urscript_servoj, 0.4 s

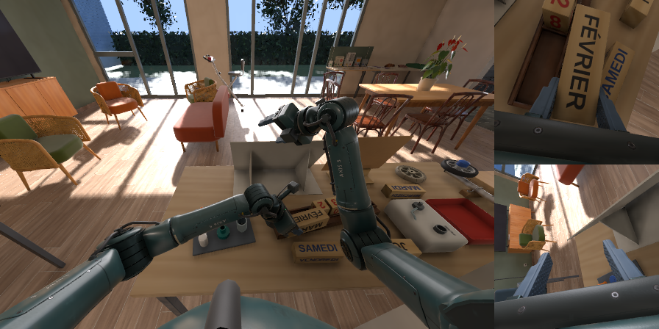R joints 43 13 -10 111 -144 91 53, 578 -131 352, 73 45 -52, -6 -71 -70, 73. L joints 53 2 -75 86 -126 60 -2, 409 -192 102, 11 -61 -78, -98 -20 3, 48. Torso joints 423. Base. Camera 116 -9 584, 79 -8 -61, -10 -99 0
servoj([0.7578, 0.2203, -0.1788, 1.9360, -2.5125, 1.5801, 0.9295]) # right
rq_move(87) # right
servoj([0.9166, 0.0396, -1.3059, 1.5091, -2.1936, 1.0481, -0.0410]) # left
rq_move(144) # left
set_torso([0.423])
set_base([0.000, 0.000, 0.0000])

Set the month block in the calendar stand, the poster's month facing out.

servoj([0.9237, 0.0155, -1.3259, 1.4821, -2.1897, 1.0472, -0.0783]) # left
rq_move(168) # left
set_base([0.000, 0.000, -0.0001])
